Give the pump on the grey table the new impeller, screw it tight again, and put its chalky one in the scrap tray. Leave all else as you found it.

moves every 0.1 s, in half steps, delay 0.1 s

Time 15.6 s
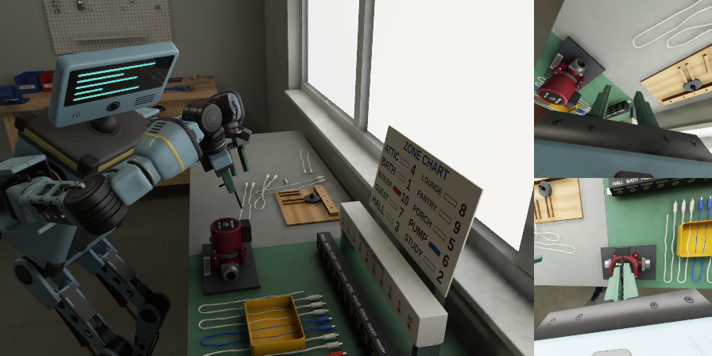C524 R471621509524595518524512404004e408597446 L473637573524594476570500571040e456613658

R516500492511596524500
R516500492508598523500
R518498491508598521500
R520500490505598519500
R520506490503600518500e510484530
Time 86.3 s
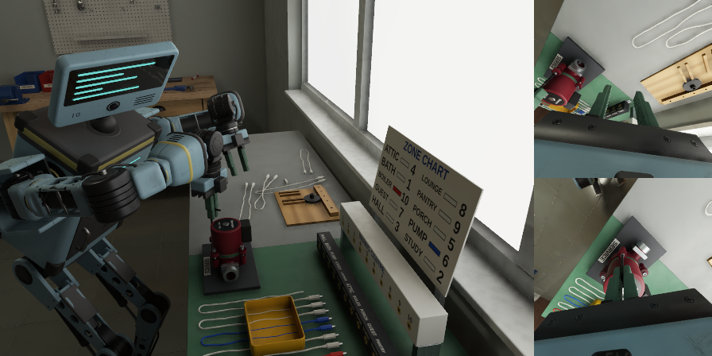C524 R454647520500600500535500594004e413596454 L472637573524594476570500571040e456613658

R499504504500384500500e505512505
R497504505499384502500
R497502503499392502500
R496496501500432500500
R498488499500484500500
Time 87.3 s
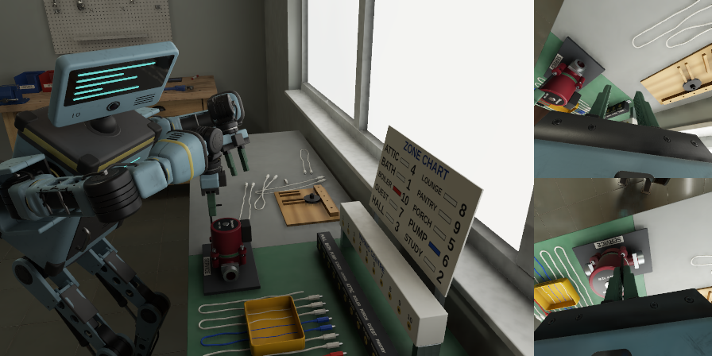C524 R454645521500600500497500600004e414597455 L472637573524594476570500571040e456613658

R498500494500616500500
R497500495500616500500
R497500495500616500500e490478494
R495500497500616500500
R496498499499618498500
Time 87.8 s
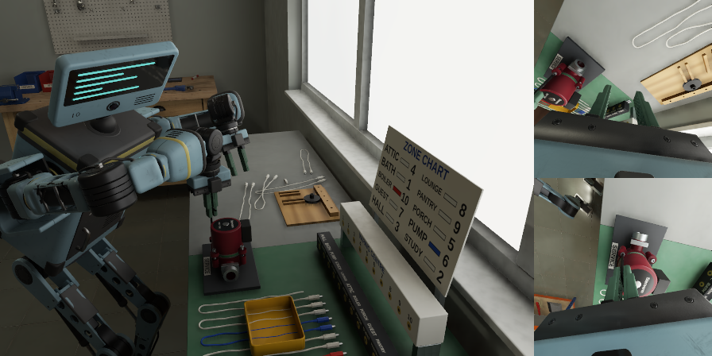C524 R454646519499600500588500547004e412593454 L472637573524594476570500571040e456613658

R494500500500616500500
R496500499500616500500e492478500
R496500501500616500500
R495498503500616500500e491472504
R495500503500616500500
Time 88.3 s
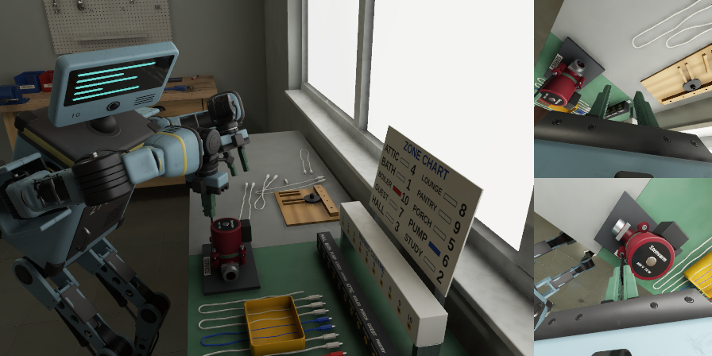C524 R452646519500600500582501443004e410587454 L472637573524594476570500571040e456613658

R495500505500616500500
R497500505500618500500e493470514
R500500506500618500500
R500498506500616500500
R502498506500616500500
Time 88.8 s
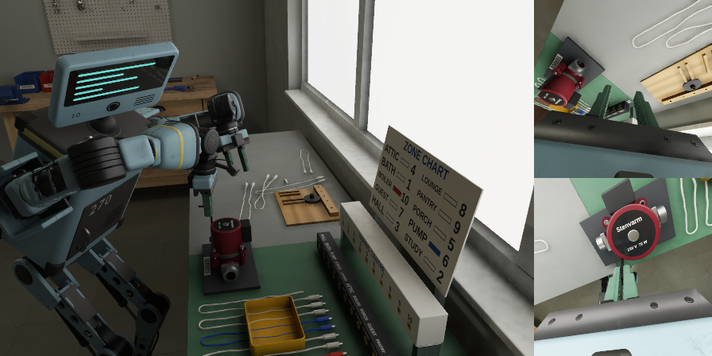C524 R451646521500600500485500401004e408579457 L472637573524594476570500571040e456613658

R502500506500618500500e492464523
R503500505500618500500
R505500505500616500500
R505502503500608500500
R502502501500568500500
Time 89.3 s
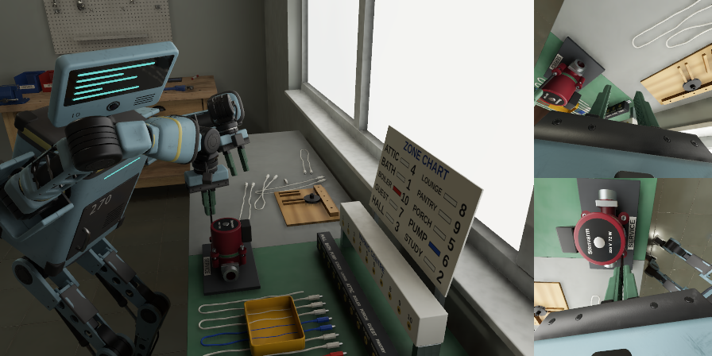C524 R452646522500600500405500469004e406571462 L472637573524594476570500571040e456613658

R500504500e502504499
R500508500e508518492
R500510500500500500500e508518492
R500506500e505510495
hold
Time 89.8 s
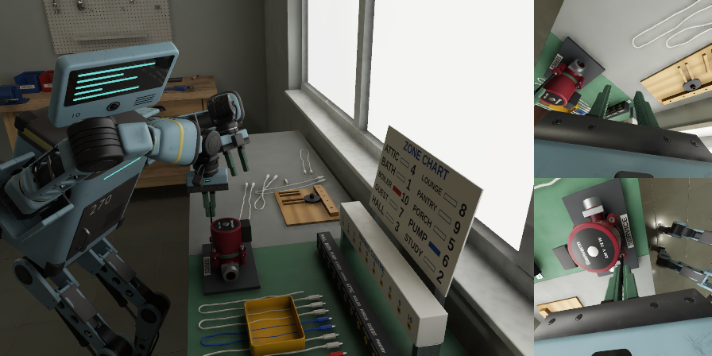C524 R452648522500600500401500488004e407572463 L472637573524594476570500571040e456613658

hold
hold
R498502499500452500500
R495502497500402500500
R495502495501384502500
R497502495501382502500
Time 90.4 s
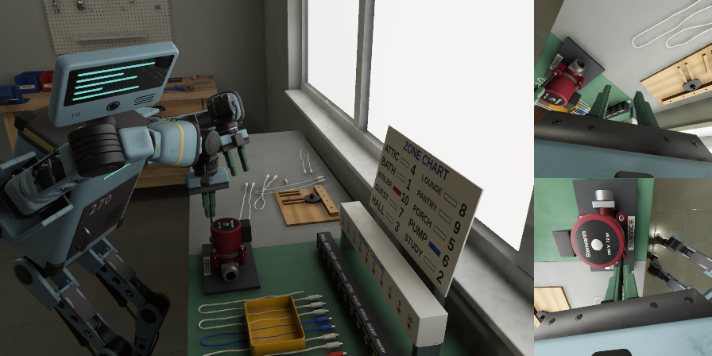C524 R452648522500600500411500454004e408575460 L472637573524594476570500571040e456613658

R498502492500384500500e506528484
R498502492500384500500e505524486
R500502492500382500500e505526486
R502502493500382500500e505526488
R502502493500384500500
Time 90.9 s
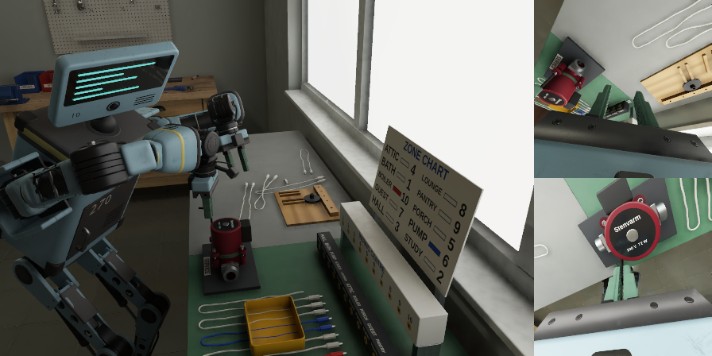C524 R451647521500600500502500400004e409583456 L472637573524594476570500571040e456613658

R504502493500384500500
R505502495500384500500
R505502495500382500500e505520495
R505502497500384500500
R506502498498384501500
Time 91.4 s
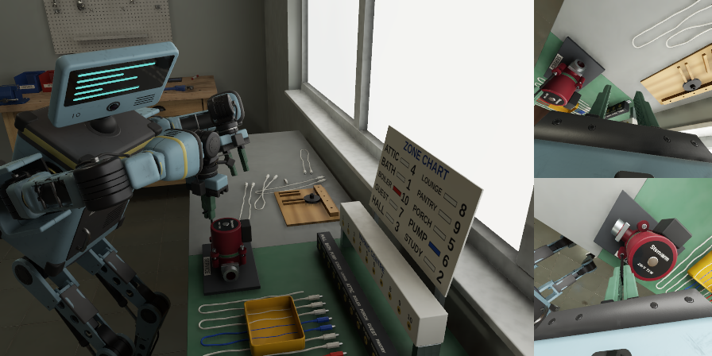C524 R452647519500600501591500458004e411590453 L472637573524594476570500571040e456613658

R506502500498384501500
R506504500500382500500e507518502
R504504501500382500500
R503504503500382500500
R503504503498384501500
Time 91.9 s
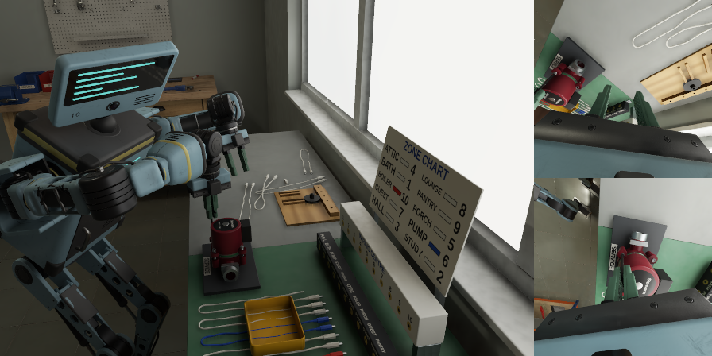C524 R454647520500600501578500562004e413595453 L472637573524594476570500571040e456613658

R501504504498382501500e505512505
R499504504500382500500
R499504504500384500500
R497504505499382502500
R497502503499390502500e503506503
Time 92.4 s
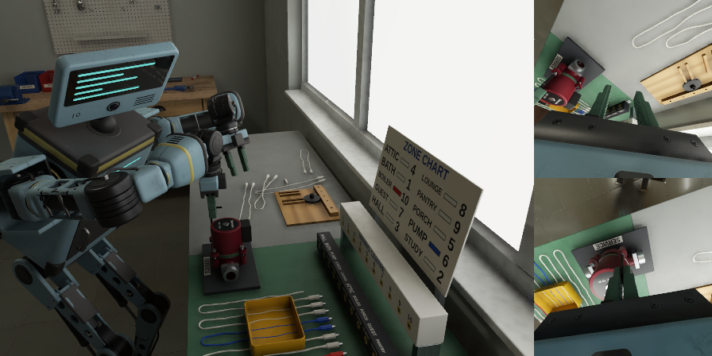C524 R454647521501600501480500598004e414600454 L472637573524594476570500571040e456613658

R496496501500432500500
R498488499498484501500
R499488498499544502500
R501492498498594501500
R503498495500614500500
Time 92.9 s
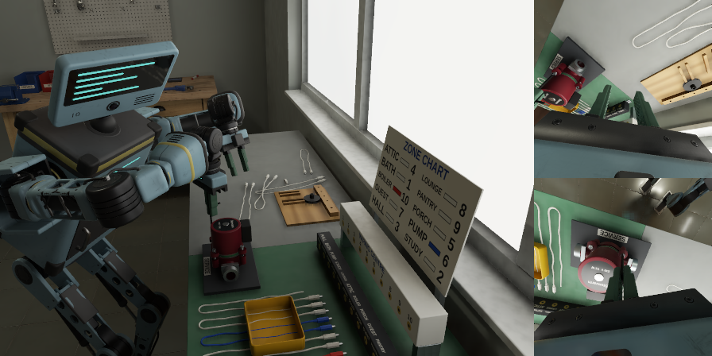C524 R454645521500600500445500584004e415599455 L472637573524594476570500571040e456613658

R503500495500616500500
R500500494500616500500e492482494
R498500494499618498500
R497500497500616500500
R497500495500616500500e493482498
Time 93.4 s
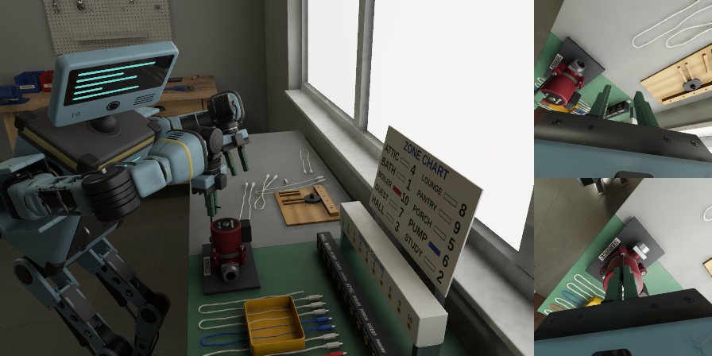C524 R454645520500600500549500587004e413595454 L472637573524594476570500571040e456613658

R497498497500616500500
R493500498500616500500
R494500500500618500500e491476498
R494500500500616500500
R496498501499616498500
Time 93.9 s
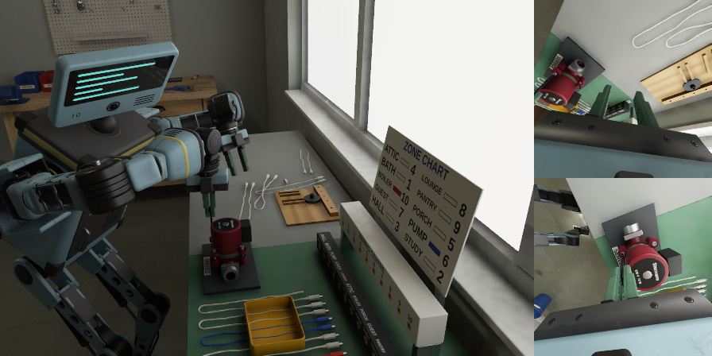C524 R453645519499600500600501495004e411590454 L472637573524594476570500571040e456613658

R495500503500618500500
R495500505500618500500e492470508
R497500505500616500500
R497500505500616500500
R497500505500616500500
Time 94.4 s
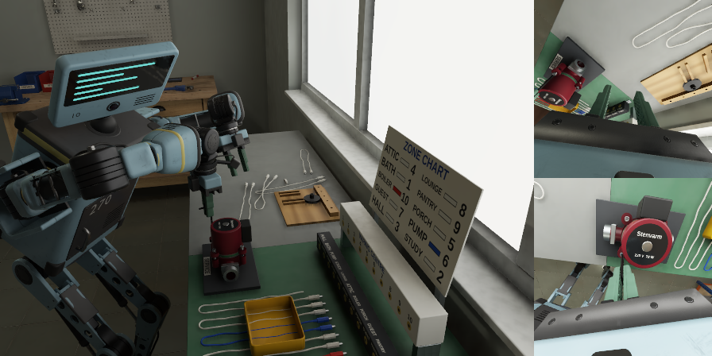C524 R452645520500600500541500409004e409583455 L472637573524594476570500571040e456613658

R500500506500618500500e494470516
R502500506500616500500
R503498505500616500500
R503500505500618500500e491468521
R505500505500618500500
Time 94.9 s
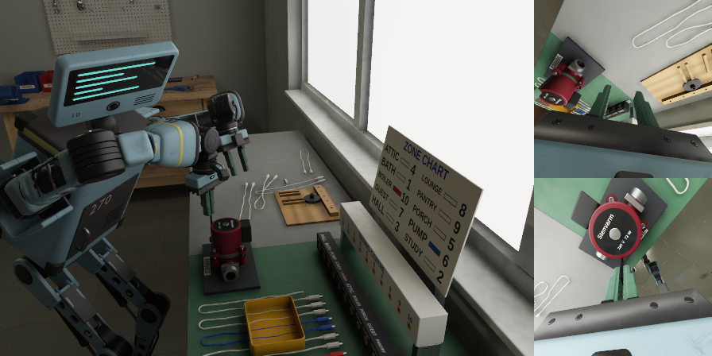C524 R452645521500600500436500423004e408576459 L472637573524594476570500571040e456613658

R505500505500608500500
R502502501500568500500
R500504500
R500508500
R500510500500500500500
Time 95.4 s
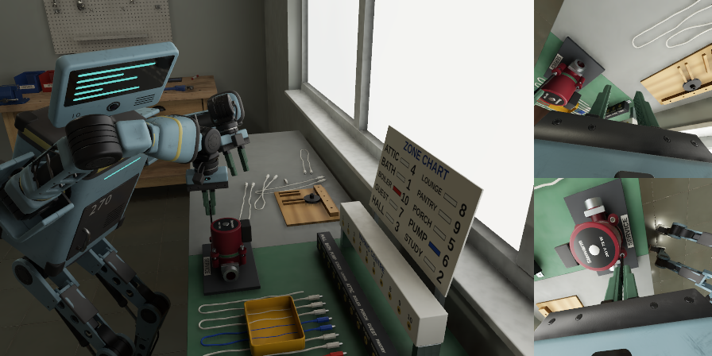C524 R452646522500600500401500487004e406570463 L472637573524594476570500571040e456613658

hold
R500502500
hold
hold
R498502499500452500500
R495502497500402500500
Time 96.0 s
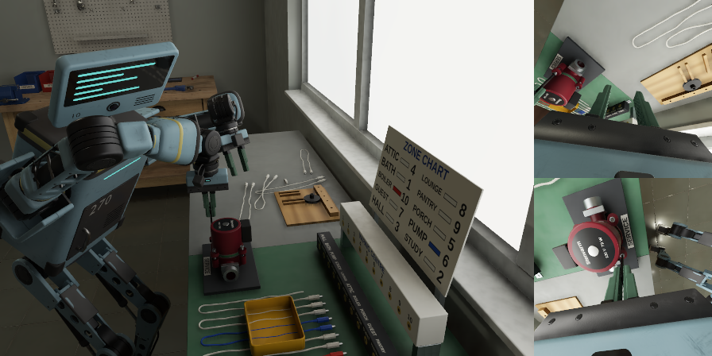C524 R452647522500600500401500487004e407571463 L472637573524594476570500571040e456613658

R495502495500384500500e507528480
R497502495501384502500
R498502492500384500500
R498502492500382500500
R500502492500384500500e507526486
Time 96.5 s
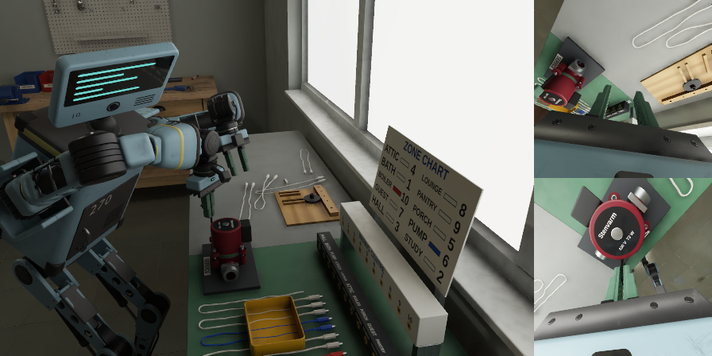C524 R451647521500600500459500409004e408579458 L472637573524594476570500571040e456613658

R502502493498382501500e506522490
R502502493498384501500
R504502493500384500500
R505502495500384500500
R505502495500382500500e507524496
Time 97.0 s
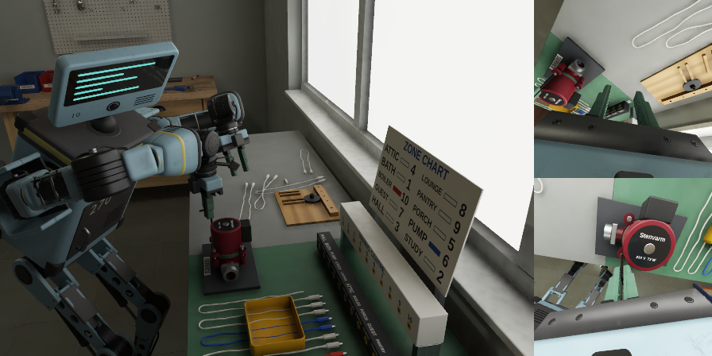C524 R452647520500600500563500423004e410586454 L472637573524594476570500571040e456613658

R505502497500384500500
R506502498500384500500
R506502498498382501500e506518500
R504504501498384501500
R505504503498384501500
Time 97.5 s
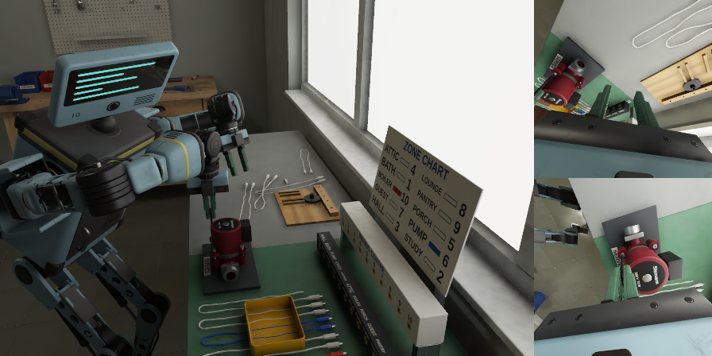C524 R453647519500600501597500522004e412592453 L472637573524594476570500571040e456613658

R505504503500384500500e507518504
R503504503501382502500
R501504504500384500500
R499504504500384500500e505510505
R499504504498384501500
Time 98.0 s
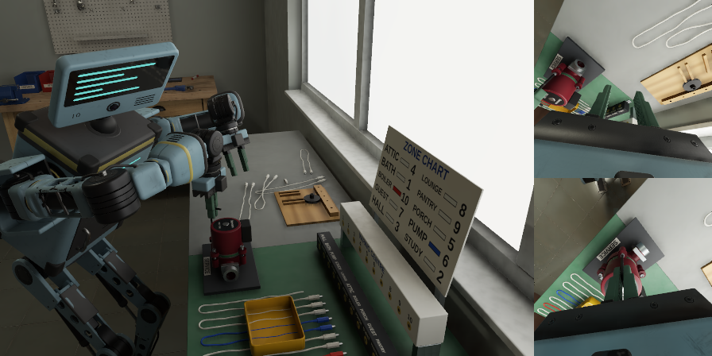C524 R454647520500600500524499597004e414597454 L472637573524594476570500571040e456613658

R497504505498384501500
R497502503501392502500
R496496501501432502500
R498488499498482501500
R499488498498544501500
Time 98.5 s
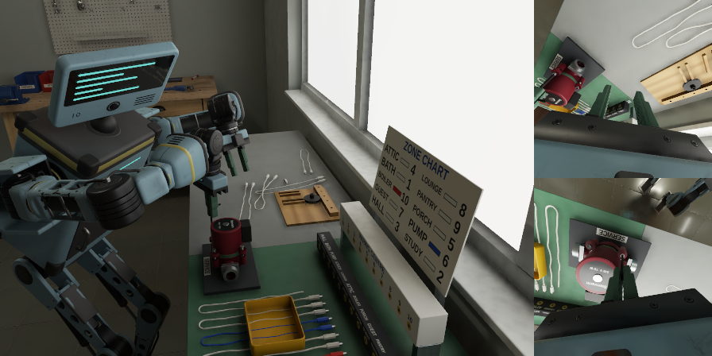C524 R454647522500600501435499576004e415600455 L473637573524594476570500571040e456613658

R501492496498594501500e496480501
R501498496500614500500e493476498
R503498495500616500500
R501500496500616500500
R498500494500618500500
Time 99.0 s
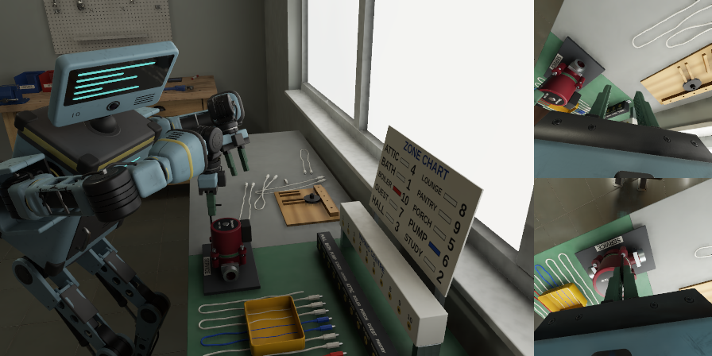C524 R454645521500600500508500600004e414596455 L472637573524594476570500571040e456613658

R498500494500616500500
R497500495500616500500e491478496
R495500497499616498500
R495498497499618498500
R494500500500618500500
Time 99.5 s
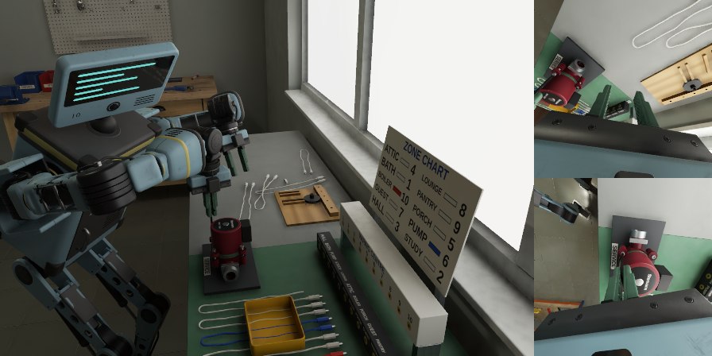C524 R453645519500600500593500538004e412591454 L472638573524594476570500571040e456613658

R494500500500616500500e492476502
R496500501500616500500
R495500503500616500500
R495500505500616500500e492470508
R497500505500618500500
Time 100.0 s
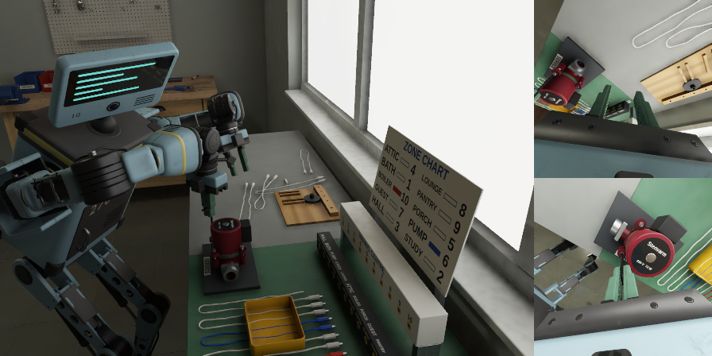C524 R452645519500600500575500434004e410586454 L472637573524594476570500571040e456613658

R497498505500618500500
R497500505500616500500
R500500506500616500500e492468517
R502500506500616500500
R504498507500618500500
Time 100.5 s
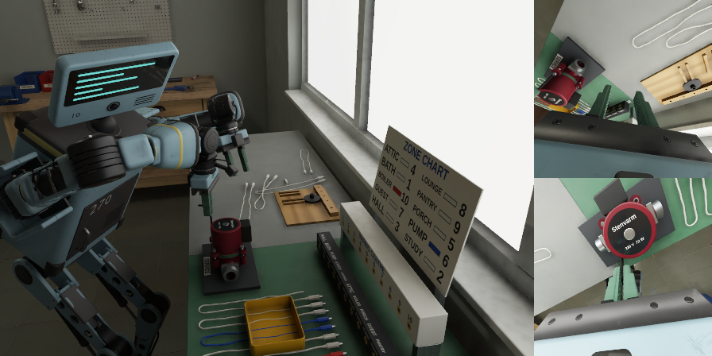C524 R451645521500600500475500403004e408578458 L472637573524594476570500571040e456613658

R503500505500618500500
R505500503500616500500
R505500503500608500500e490468525
R503502503500568500500
R501504502500524500500e502502499
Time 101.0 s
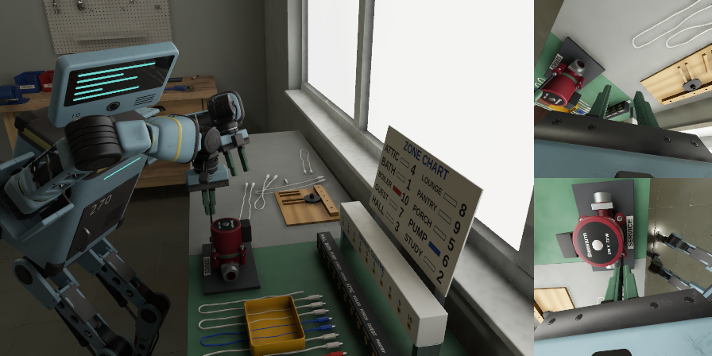C524 R452646522500600500403500477004e406570463 L472637573524594476570500571040e456613658

R500508500e510520489
R499510498e510520489
R499508498
hold
hold
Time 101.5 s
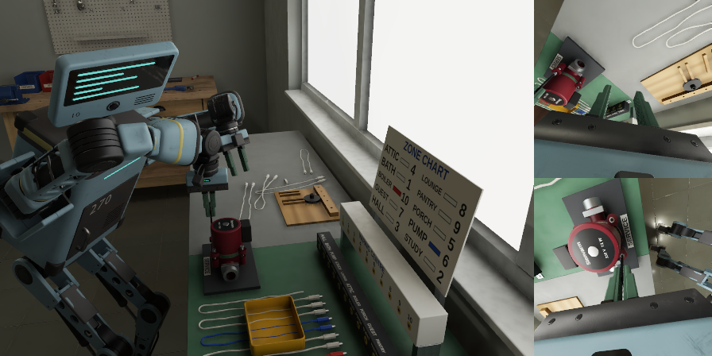C524 R452647522500600500401500488004e407572462 L473637573524594476570500571040e456613658

hold
R498502499500454500500
R495502497500408500500
R495502497500392500500
R497502495500392500500
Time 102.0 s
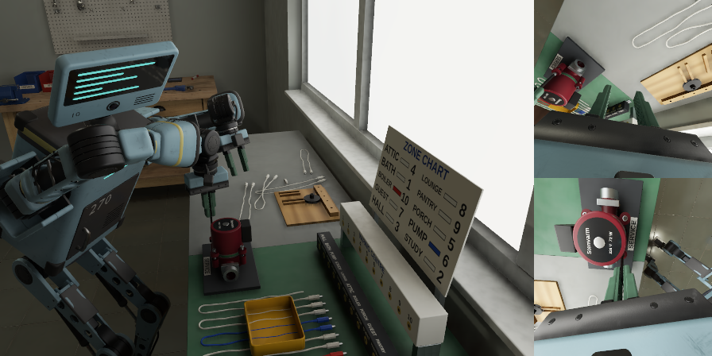C524 R452647522500600500415500447004e408575460 L472637573524594476570500571040e456613658

R497502495498390501500
R498502494498390501500e505524488
R500502494501390502500
R500502492501390502500
R502502493500390500500
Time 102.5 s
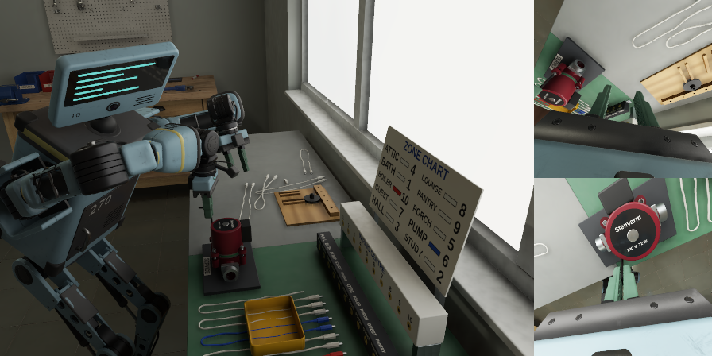C524 R451647521500600500503500400004e409582456 L472637573524594476570500571040e456613658

R502502493500392500500e504520491
R503502495500392500500
R505502495498390501500
R505502497498390501500
R505502497500390500500e506518498
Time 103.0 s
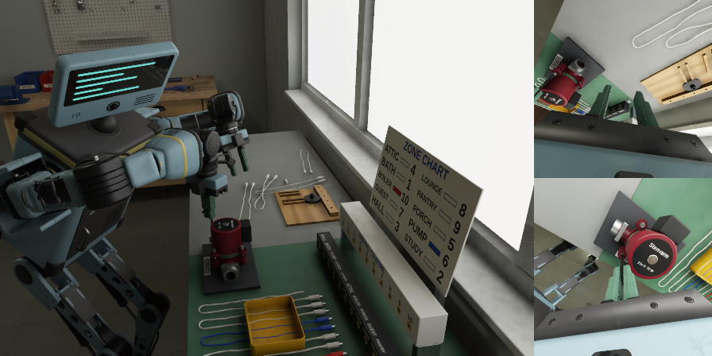C524 R452647519500600500588500452004e411589454 L472637573524594476570500571040e456613658

R505504497500390500500
R506504498500392500500
R504504501498392501500
R504504501498392501500e508516506
R503504503500390500500
